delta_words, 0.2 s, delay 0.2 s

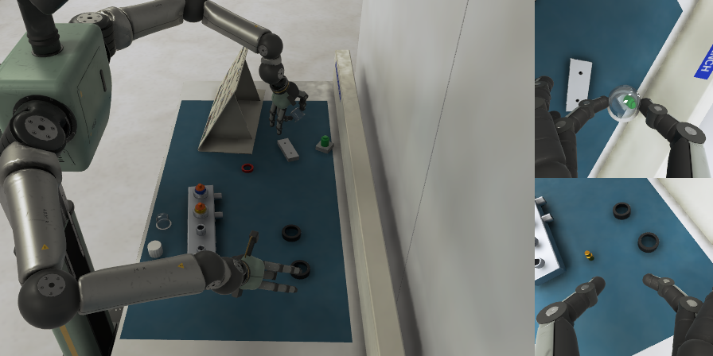R -39 1054 867, 26 71 66, 93 -1 -36, 46, tips 0 -32 144, 23 102 129, 0 31 146, -23 102 129. L 81 1047 1533, 34 88 34, 78 -46 41, 34, tips 0 27 145, 23 -86 141, 0 -25 146, -23 -87 140. Base. Camera 2095, -1 66 75, 100 1 0

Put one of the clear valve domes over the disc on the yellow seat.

R right 0 open 1t500500500i500500500m500501500r500500500 L left 43 near 89 tipnear 25 ccw 31 tipright 6 close 15t500495499i500500500m500506498r500500500 B500500500
